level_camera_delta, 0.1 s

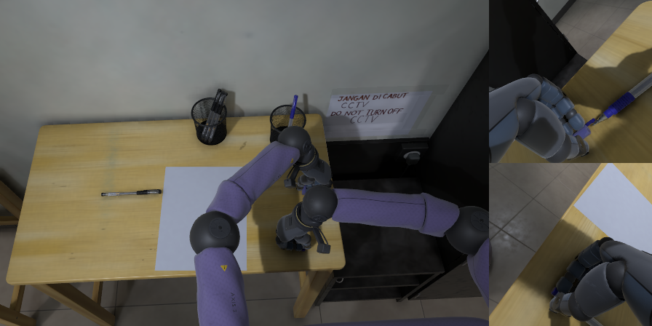R 121 1001 348, 38 93 -3, -92 38 6, 1, tips 20 20 107, 26 37 99, 7 36 99. L 160 1003 496, -22 98 2, -97 -22 7, 5, tips 15 -16 107, 26 -37 100, 7 -37 100. Camera 1012, -1 87 50, 100 1 0

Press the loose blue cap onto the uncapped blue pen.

R500500500500500500499t501523493i500497497m500489493 L500501497500500500495t501488498i500503498m500503498
